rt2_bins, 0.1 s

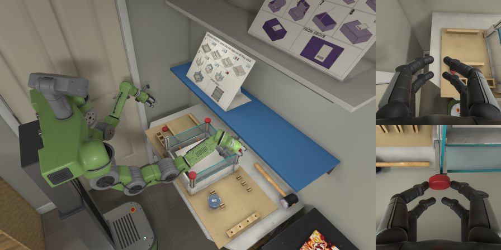R 805 -244 227, 67 3 -75, -3 100 1, 39, tips 18 -24 147, 18 30 147, -18 14 144, -18 -13 144. L 542 401 229, 64 0 -77, 1 -100 0, 18, tips 18 17 147, 18 -17 147, -18 -17 146, -18 17 146. Base. Camera 117 -812 1240, 36 61 -70, 86 -51 0

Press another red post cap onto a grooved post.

0 129 130 127 128 128 128 208 128 130 127 128 126 127 128 125 127 128 131 127 128 128 128 128 128 128 218 128 128 128 128 128 128 128 128 128 128 128 128 128 128 128
